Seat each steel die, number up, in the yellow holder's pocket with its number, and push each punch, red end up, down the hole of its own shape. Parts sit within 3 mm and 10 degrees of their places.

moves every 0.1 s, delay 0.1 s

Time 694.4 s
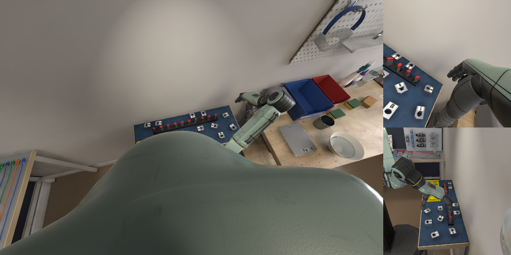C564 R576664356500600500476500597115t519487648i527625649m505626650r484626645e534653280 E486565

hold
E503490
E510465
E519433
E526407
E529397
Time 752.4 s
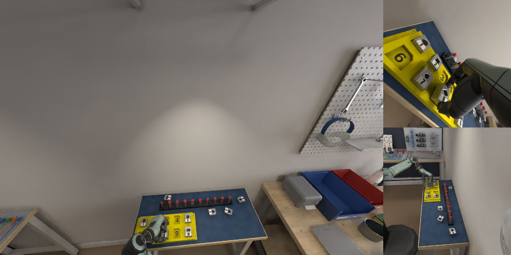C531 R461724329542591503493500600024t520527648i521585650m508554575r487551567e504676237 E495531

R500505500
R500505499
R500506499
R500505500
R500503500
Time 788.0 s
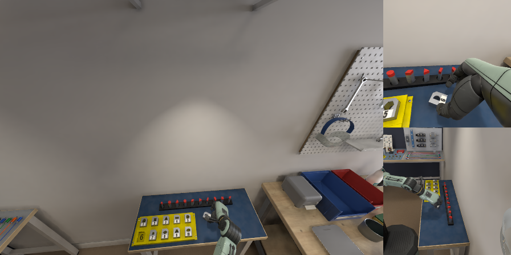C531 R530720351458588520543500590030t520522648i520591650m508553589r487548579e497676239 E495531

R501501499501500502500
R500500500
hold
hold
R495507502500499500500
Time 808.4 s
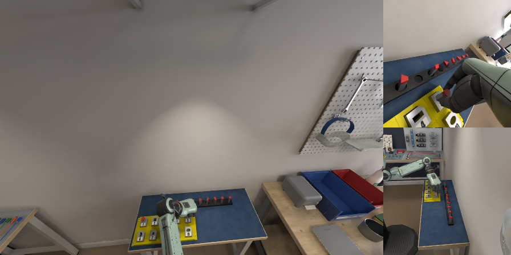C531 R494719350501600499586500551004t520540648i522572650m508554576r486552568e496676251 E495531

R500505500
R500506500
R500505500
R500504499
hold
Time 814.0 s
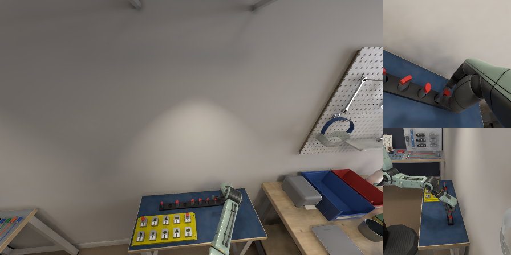C531 R553719376500600500515500599001t519541648i521570650m508553578r486550570e514671270 E495531

R472481476498498499500m500501498r500501498
R463484475498497499500
R456487478
R453489483499498500500
R452490486500497501500
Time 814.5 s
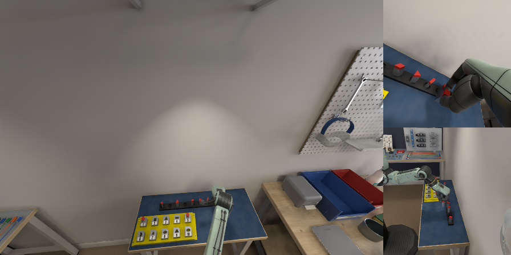C531 R532710363503600498511501599002t519541648i521570650m508554576r486551567e504675255 E495531

R451491488500497501500
R451492489500497501500
R450493490500497501500
R450494490500497501500
R450496490500497501500
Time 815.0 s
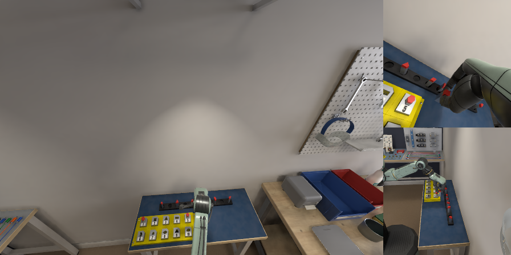C531 R505706356502600499506501600002t519541648i521570650m508554576r486551567e500676246 E495531

R450497491501498501500
R450499491501498501500
R450501492501497502500
R450502492501497502500
R451504491501497501500
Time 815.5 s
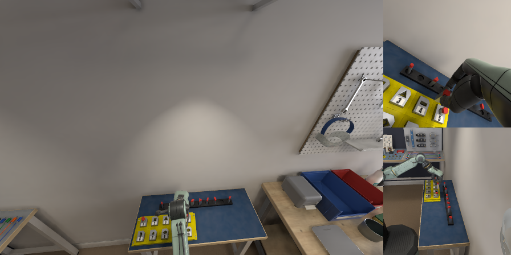C531 R480705352501600501502499600002t519541648i521570650m508554576r486551567e499676242 E495531

R451505491501497501500
R451507492
R452509492500498501500
R457510493501497502500
R464511494
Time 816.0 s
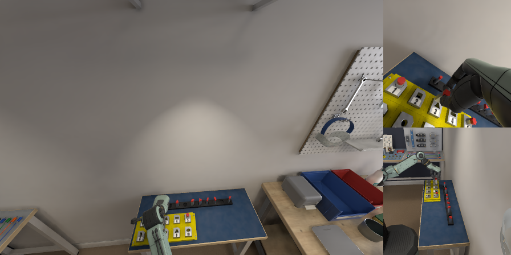C531 R453709348501600503498497600002t519541648i521570650m508554576r486551567e498676243 E495531

R477511495500499501500
R488508498500499501500
R495504499
R499501500
hold
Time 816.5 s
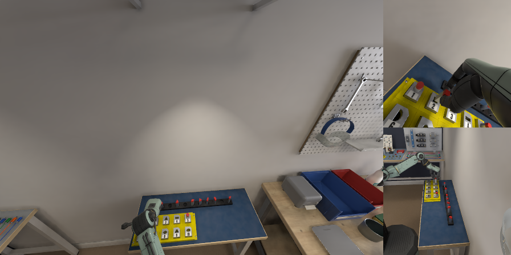C531 R443714346500600503496497600002t519541648i521570650m508554576r486551567e497676245 E495531

hold
R500500500
R500502500
R500503501
R500504501
R500505500
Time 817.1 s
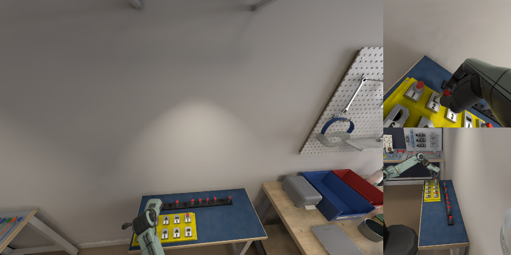C531 R443714346499600503496497600002t519541648i521570650m508554576r486551567e497676245 E495531

R500506500
R500505500
R500505500
R500505500
R500505500
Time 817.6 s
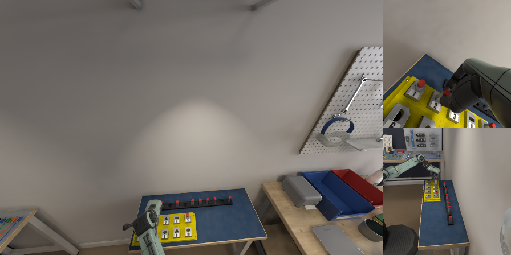C531 R443718346499600503496497600002t519541648i521570650m508554576r486551567e497676244 E495531

R501505499
R501506499
R500505500
R500505500
R500505500
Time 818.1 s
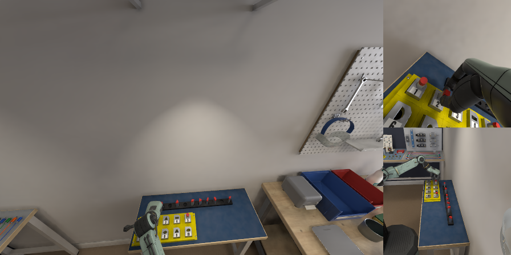C531 R443721346499600503496497600002t519541648i521570650m508554576r486551567e498676244 E495531

R500505500
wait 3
Rt501504499i501496499
R500499500t500499500i500501500
hold
R500498500t500499500
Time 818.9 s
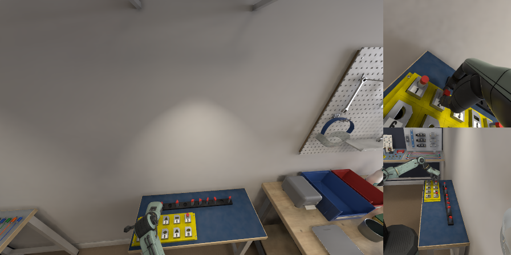C531 R443722346499600503496497600003t519540648i522571650m508554576r486551567e498676244 E495531

R500493500t500499500i500501500
R501488501t500498500
R502482505499503500500t500497500i499503500
R504478510499507500500t500499500i499501500
R507482518499512500500t500497500i499505500m500499503r500499503
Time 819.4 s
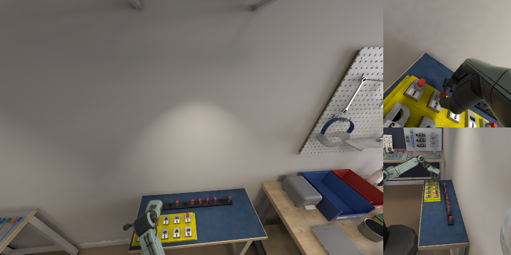C531 R444716348499600503500497600008t519537648i521573650m508554576r486551567e496676247 E495531

R510490525498516500500m500497505r500498507
R510496528498518499500m500499509r500497508
R510498528499518499500t501499500m500500507r500498508
R509499526500516500500m500500505
R508500522500514500500m499500503r500500504
